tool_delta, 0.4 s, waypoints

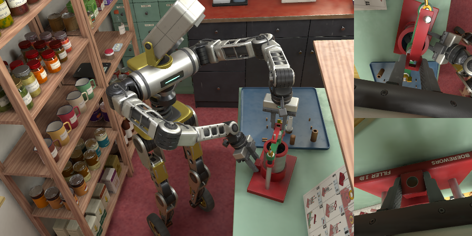R 210 1113 940, 52 82 -25, 44 0 90, 39. L 272 865 909, 1 100 0, -92 1 39, 26. Base. Camera 2031, -7 65 75, 99 11 0

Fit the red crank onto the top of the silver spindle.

R500500500500500500488 L500500517500500500492
